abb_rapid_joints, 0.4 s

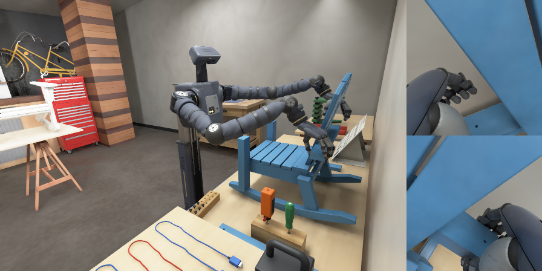R joints 68 21 -51 74 35 -82 38, 711 -147 325, 2 -1 -100, 100 -2 2, 44, tips 16 31 124, 20 89 125, 4 90 125, -13 90 122, -28 88 109. L joints 83 36 -67 65 70 -65 33, 737 233 388, 2 -25 -97, -100 -4 -1, 73, tips 15 -3 125, 21 -90 126, 4 -91 125, -13 -91 122, -27 -89 109. Torso joints 721. Base. Camera 825 -990 664, -60 74 -30, 79 61 -7
T_ROB_R: MoveAbsJ [67.8,21.3,-50.7,74.2,35.0,-81.7,37.8], vmax, fine, tool0;
T_ROB_R: g_MoveTo 43.6;
T_ROB_R: Set_thumb [16.1,31.2,123.7];
T_ROB_R: Set_index [20.0,89.5,125.3];
T_ROB_R: Set_middle [3.7,90.1,125.2];
T_ROB_R: Set_ring [-12.6,90.4,121.8];
T_ROB_R: Set_little [-27.7,87.6,109.0];
T_ROB_L: MoveAbsJ [83.3,36.4,-66.8,64.9,69.6,-65.2,33.5], vmax, fine, tool0;
T_ROB_L: g_MoveTo 72.7;
T_ROB_L: Set_thumb [15.3,-3.0,124.7];
T_ROB_L: Set_index [21.0,-90.3,125.7];
T_ROB_L: Set_middle [4.0,-91.0,125.5];
T_ROB_L: Set_ring [-12.8,-90.7,122.0];
T_ROB_L: Set_little [-26.5,-89.3,109.0];
Set_torso [721.1];
Set_base [0.0,0.0,0.0];

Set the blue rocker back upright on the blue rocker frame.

T_ROB_R: MoveAbsJ [67.9,21.4,-50.6,75.1,34.9,-81.5,37.6], vmax, fine, tool0;
T_ROB_R: g_MoveTo 29.0;
T_ROB_R: Set_thumb [15.1,69.0,105.6];
T_ROB_R: Set_index [20.1,63.8,123.1];
T_ROB_R: Set_middle [5.2,77.1,123.2];
T_ROB_R: Set_ring [-11.9,84.8,121.8];
T_ROB_R: Set_little [-27.2,88.2,109.5];
T_ROB_L: MoveAbsJ [85.6,33.2,-71.6,64.1,63.3,-69.0,28.8], vmax, fine, tool0;
T_ROB_L: Set_thumb [15.3,-3.1,124.8];
T_ROB_L: Set_index [21.0,-90.3,125.5];
T_ROB_L: Set_middle [4.0,-91.2,125.5];
T_ROB_L: Set_ring [-12.7,-90.9,122.0];
T_ROB_L: Set_little [-27.3,-92.3,108.2];
